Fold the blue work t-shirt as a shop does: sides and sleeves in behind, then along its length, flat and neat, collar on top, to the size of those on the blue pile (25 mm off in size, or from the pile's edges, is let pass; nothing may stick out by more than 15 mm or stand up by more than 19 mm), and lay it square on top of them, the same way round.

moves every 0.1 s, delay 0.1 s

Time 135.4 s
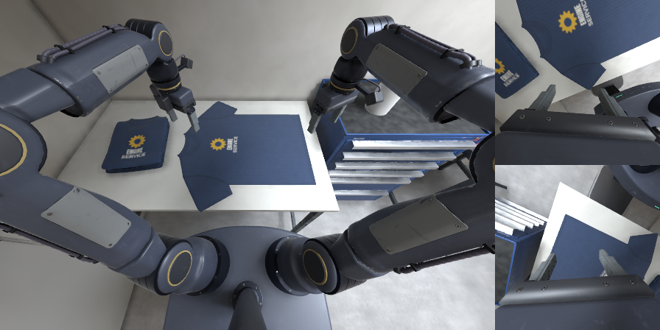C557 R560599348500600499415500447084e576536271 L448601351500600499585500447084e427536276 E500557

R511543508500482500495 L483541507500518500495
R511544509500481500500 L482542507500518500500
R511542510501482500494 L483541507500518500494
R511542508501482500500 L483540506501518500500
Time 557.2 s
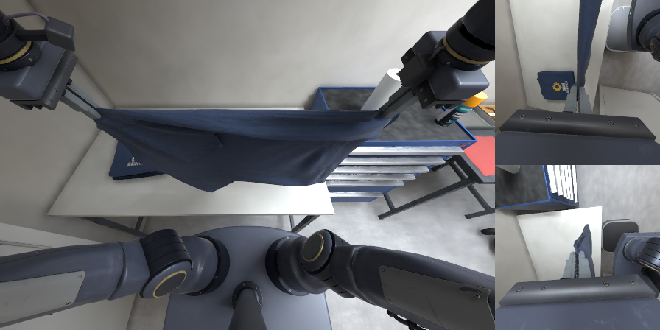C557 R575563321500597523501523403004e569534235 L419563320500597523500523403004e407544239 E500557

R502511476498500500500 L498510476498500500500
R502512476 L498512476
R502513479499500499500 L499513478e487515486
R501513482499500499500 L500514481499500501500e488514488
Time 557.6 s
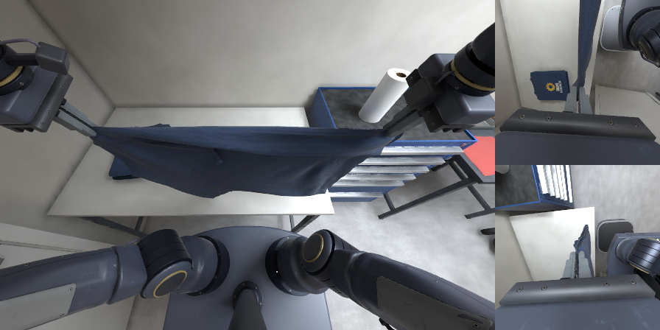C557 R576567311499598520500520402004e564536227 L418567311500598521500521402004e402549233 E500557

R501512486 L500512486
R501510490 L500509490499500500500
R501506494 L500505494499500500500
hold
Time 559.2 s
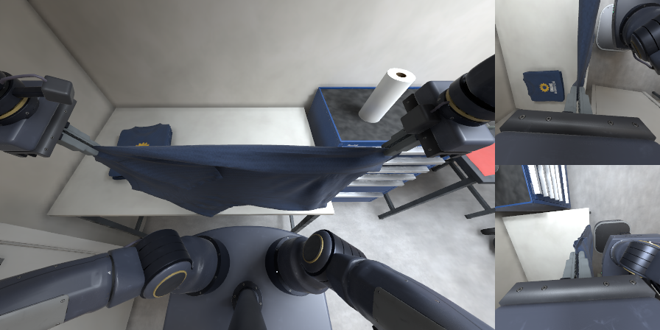C557 R575573305500598519501519402004e561538220 L418573304500598519500519402004e398554228 E500557

hold
hold
hold
hold
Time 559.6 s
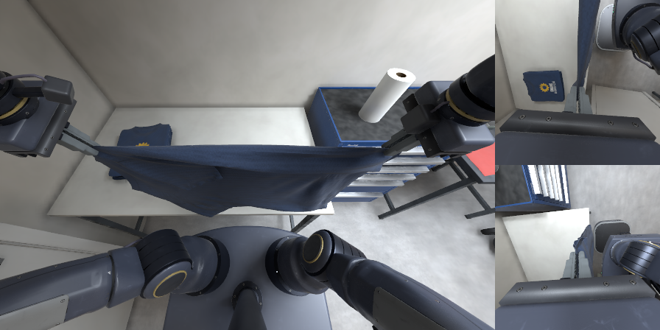C557 R575573305500598519501519402004e561538220 L418573304500598519500519402004e398554228 E500557

hold
hold
hold
hold
R501504499 L500504499
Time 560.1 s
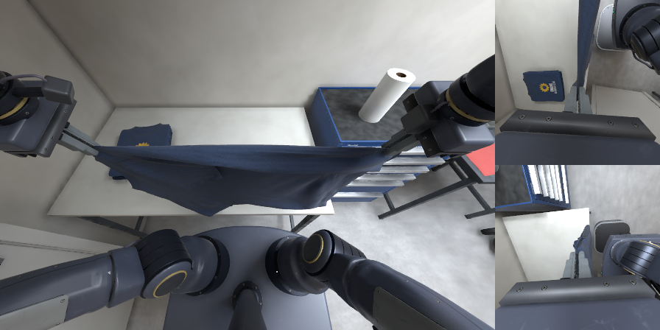C557 R575573305500598519501519402004e561538220 L418573304500598519500519402004e398554228 E500557

R501508498 L501508497
R500511497499500500500 L501511496
R500512496 L501512496
R500514496 L500514497
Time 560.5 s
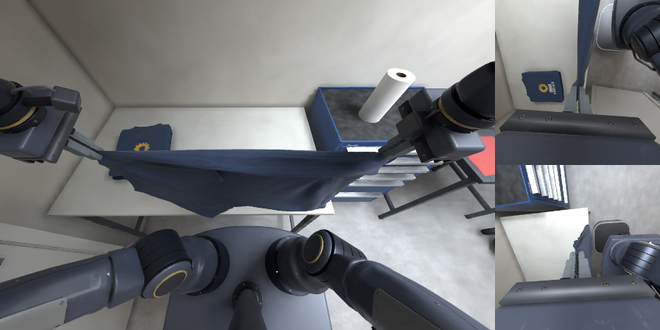C557 R575576304500598518501518402004e560539219 L419577303500598519500519402004e397555227 E500557

R500516497 L501516497499500500500
R500518497e494502495 L501517497
R500519498 L501518497
R500520498499500500500 L501520497
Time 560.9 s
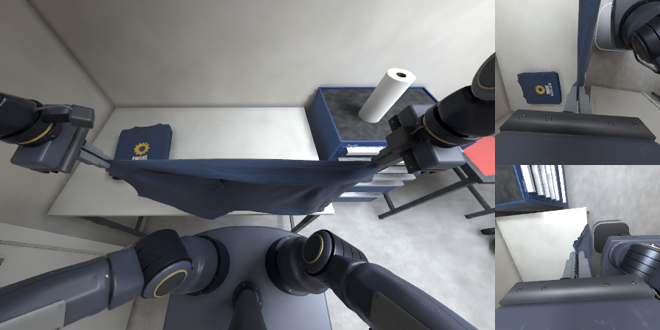C557 R575583302500598518501518402004e559540217 L419583302500598518500518402004e396557225 E500557

R500521498 L501522497
R501524499 L501524499
R501526500 L501526500499500500500
R501528501 L500528501e496506497
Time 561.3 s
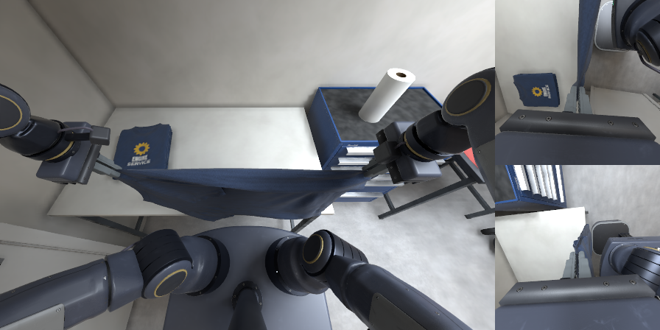C557 R575593302500599517500517401004e558540216 L419593301500598518500518402004e395560222 E500557

R501529503 L500530503e495507497
R500530504 L500530504
R501528505 L500528505
R501524506e501495508 L500524506
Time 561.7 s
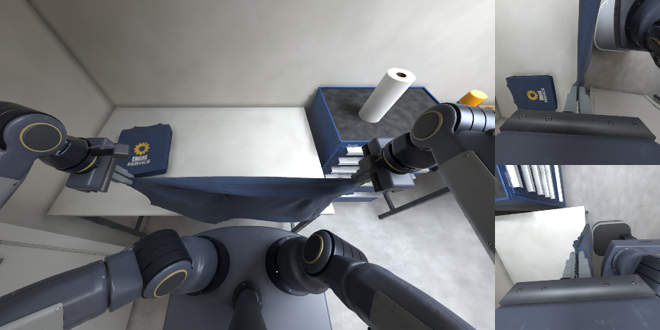C557 R575605303500599517500517401004e559540217 L419605303500599517500517401004e394562221 E500557

R501521509 L500520509501500501500
R501516516501500500500 L500516517502500501500
R501514524502500500500 L501514524
R501513532 L501512532502500500500
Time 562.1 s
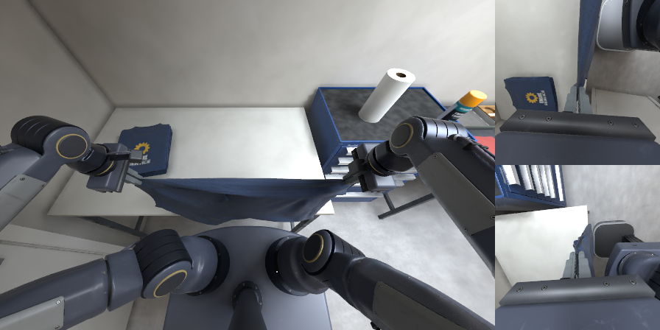C557 R575614308499598518501518402004e561538222 L419614308500598518500518402004e394560223 E500557

R501511537502500499500 L500510537e510478530
R501508539 L500508539502500500500
R501506538502500500500 L500506538
R501504536503500500500 L500504537503500501500
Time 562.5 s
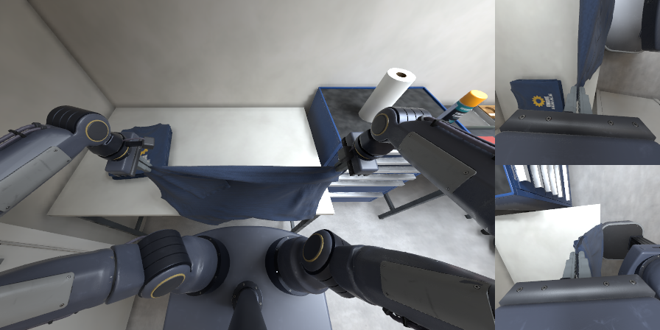C557 R575618323500598519501519402004e570534236 L419618322500598519501519402004e399551234 E500557

R501503534504500500500 L500502535504500501500
R501502532504501500500 L500501533504500500500
R501501533503501500500 L500501534
R501501533503500500500 L500500534503500500500
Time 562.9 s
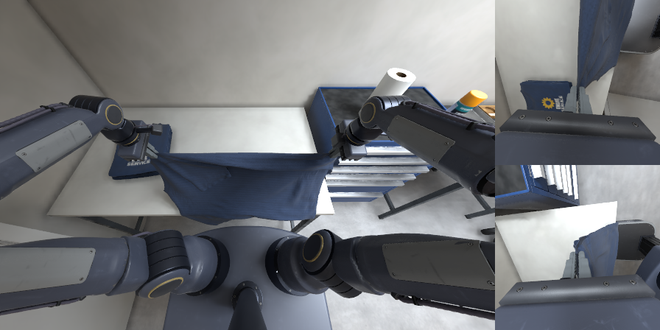C557 R574620337500597523500523403004e577534249 L419620337500597523501523403004e410541247 E500557

R501501534503500500500 L499499535504500501500
R501501533504500500500 L499499535504500501500
R500500532504500499500 L499500535504500500500
R500500531503500499500 L499500534504500500500
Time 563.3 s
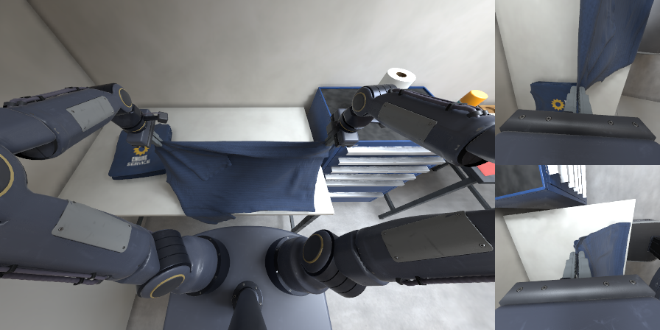C557 R574620352499596527500527404004e583537261 L419620351500596526501526404004e433532263 E500557

R500499530503500500500 L499500532504501500500e518503531
R500499530503500500500 L500499530503501500500e515504529
R500500528503500500500 L500499529503500500500e511506527
R500500528503500500500 L500500529504500500500e508507525
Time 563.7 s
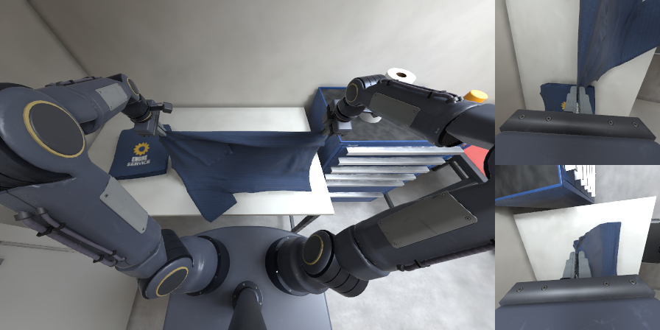C557 R574621365500595530500530405004e586540272 L419621364500595530500530405004e441534276 E500557

R501500526504500500500 L500500528e507508523
R501499525504500499500 L500499527503500500500e506508523
R500499524503500499500 L500499525503500500500e504508520
R500499523502500500500 L499499523503500500500e503508518
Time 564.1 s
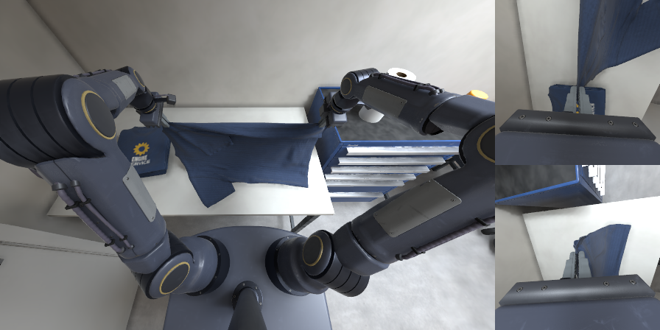C557 R574621376500594534500534406004e588543280 L419621375500594534500534406004e444537286 E500557

R501500522503500500500 L499499522503500500500e503508518
R501499520 L500499521503500500500e503508517
R500499519503500500500 L500499519503500500500
R500499517 L499499517
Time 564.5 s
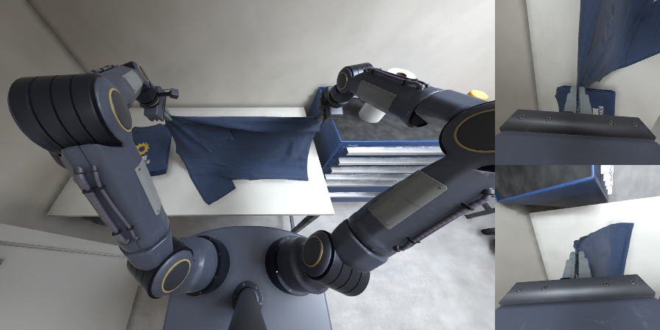C557 R574621385499593537501537407004e588547288 L419621385500593537500537407004e445540293 E500557

R500499515502501499500 L499499516502500500500
R500499514502501499500 L499499515502500500500
R500499513502500500500 L499499513502500500500
R500499512 L500499511502500500500
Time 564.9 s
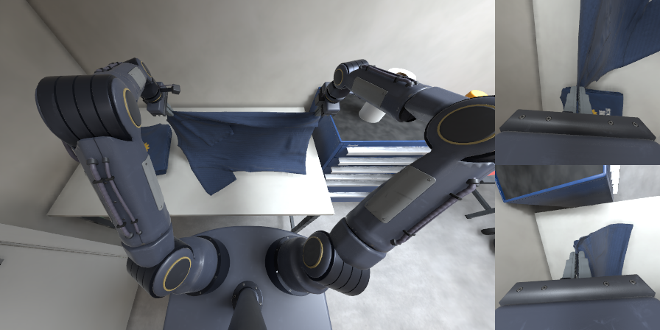C557 R574621392500592539500539408004e588549293 L419621392500592539500539408004e445543298 E500557

R500499509502500500500 L499499509
R500499505 L499499505
hold
hold
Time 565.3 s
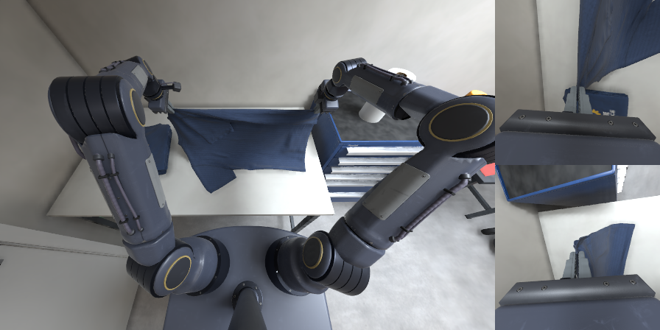C557 R574621396500591541500541409004e588551296 L419621395500592540500540408004e445545301 E500557

hold
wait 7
R500504499501500500500 L499503497502499500500
R500510498502499500500e505503500 L499507494
R500515493503499500500e506502497 L500511488503499501500
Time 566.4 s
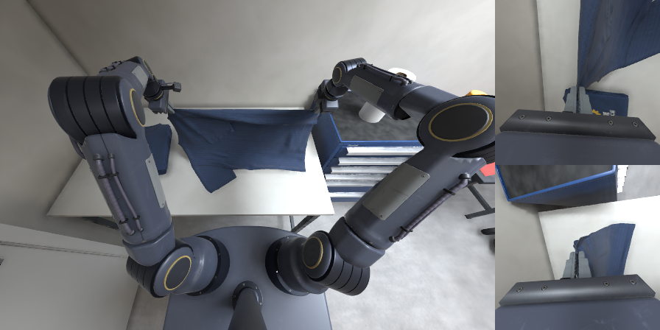C557 R574622396500591541500541409004e588551296 L419622395500591541501541409004e445544301 E500557

R500516488503499500500 L500512482503499501500
R500519482503499500500 L500516475503499500500
R500522477503499500500 L499521471503499500500
R500525473 L499525470e495493487
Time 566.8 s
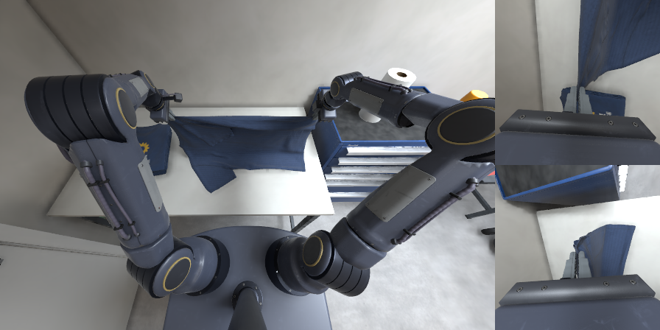C557 R574629392499590544502544410004e590550293 L419627388499590544502544410004e444541295 E500557

R500526471502499500500 L499527469502499500500e493494489
R500528470502499500500 L499529468502499500500e489496490
R500529470503500500500 L500531468503500500500e485498491
R500529472503500499500 L499531470503500500500e481500494
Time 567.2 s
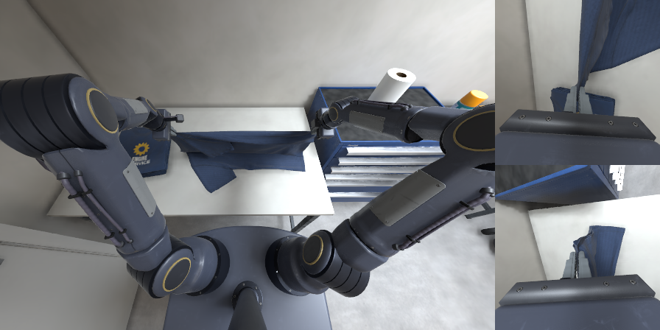C557 R574641380498588547503547412004e591548287 L419639376499588547503547412004e440539290 E500557

R500530473503500499500 L499531471
R500530474502500500500 L499532472502500500500
R500530475502500500500 L499532474503500500500
R500523480502500500500 L499524479
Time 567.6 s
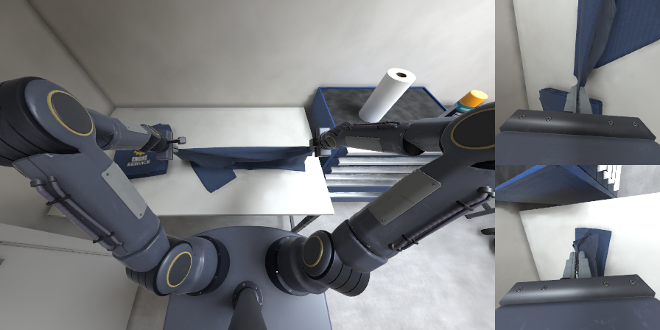C557 R574654369498586550503550414004e588546287 L419653364499587550503550413004e431540288 E500557

R497519483500499501500 L499517485
R499515487500500500500e457495521 L500514489501500500500
R503513490501501499500e454497523 L500513490
R503513489503501499500e457501522 L499516487502499501500
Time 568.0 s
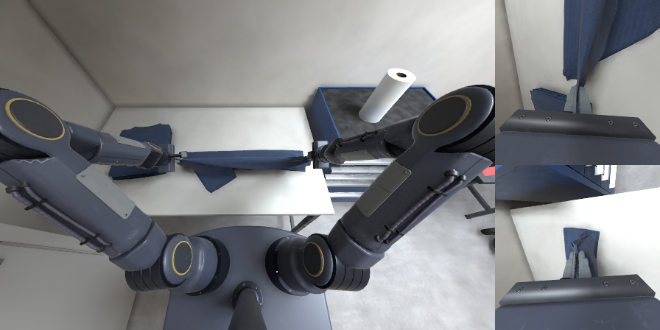C557 R573663362497586551503551414004e576544294 L419661358499586552503552414004e419544288 E500557

R503519481503501499500e468509524 L500521479
R503523475503500499500e472514527 L500525473503500500500e467520500
R503524471503500499500e477518529 L500525470503500500500e466522499
R501525468502500500500e483522530 L500525468503500500500e467524499
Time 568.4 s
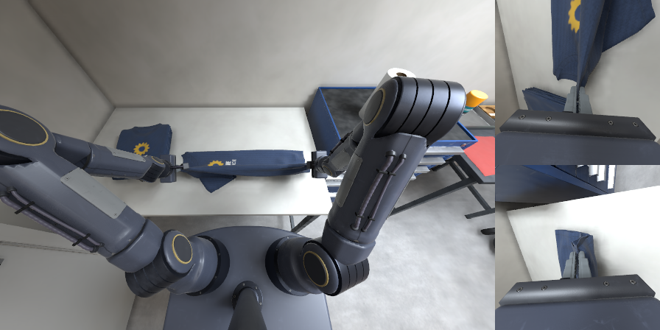C557 R574670356498584554503554416004e561547303 L419670350498584554503554416004e408550287 E500557

R501524469502500500500 L500524467503500500500e470525500
R501523471503500500500 L500523469503500500500e472527502
R501521475503500500500 L500521474503499500500e475528502
R501520478503500500500 L500520478e477528503
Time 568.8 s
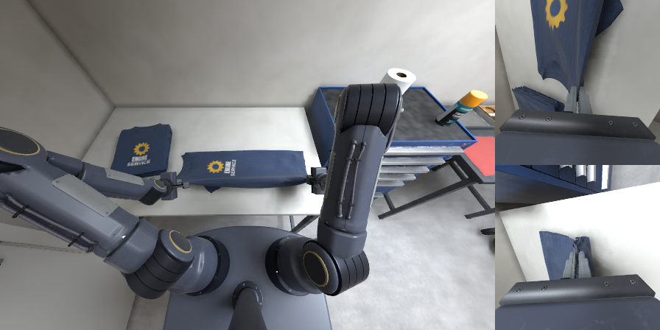C557 R574680344498582557503557418004e556557316 L419680337498582557503557418004e395560287 E500557

R500518483 L500518482502500500500e480528503
R500515487502500500500 L500515486502500500500
R501508493
R501502497 L500502498
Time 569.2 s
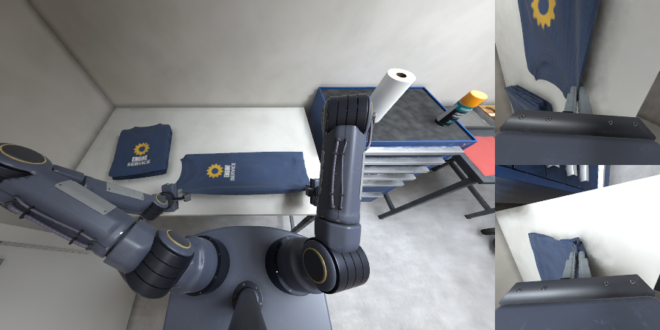C557 R574688336498580559503560420004e557569325 L419688330498580560503560420004e386571288 E500557

hold
hold
hold
hold
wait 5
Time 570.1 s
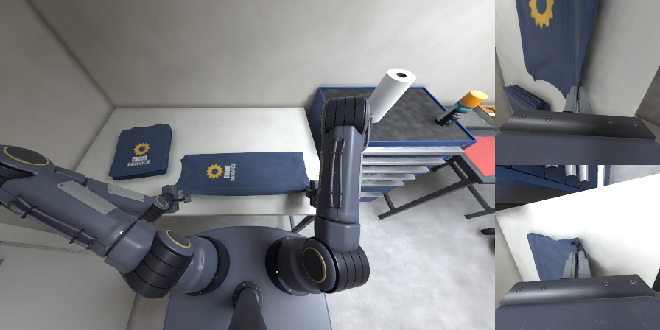C557 R574689336498580560503560420004e558570326 L419689329498580560503560420004e386572288 E500557

hold
hold
hold
hold
hold
hold
L500499499
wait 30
R501493506500500500500 L500493506
R500486513499500500500 L500485513498500500500
R500478520498500500500 L500477520
R501473524497500500500 L500472524498500501500
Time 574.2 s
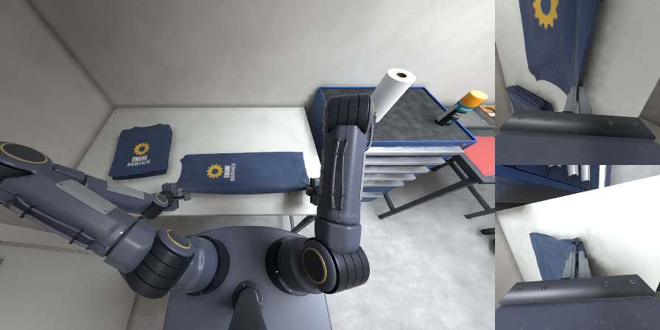C557 R574686338498581559503559420004e557566323 L419686332498581559504559419004e389568288 E500557

R501470528 L500470527498500501500
R501469530498500500500 L500468530497500500500
R500468530497500500500 L500467530497500500500
R500468528496500500500 L500466528496500500500
